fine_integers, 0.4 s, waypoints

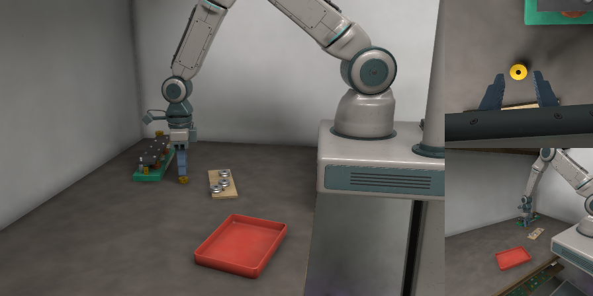R 537 60 845, 0 0 -100, 24 -97 0, 40. Base. Camera 169 1090 1252, 23 -92 -31, -97 -23 -3
53672,5974,84501,31153,3765,-63,3954,0,0,0

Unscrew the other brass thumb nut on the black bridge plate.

55432,3127,90690,30033,-9147,-38,3953,-33,1,-1
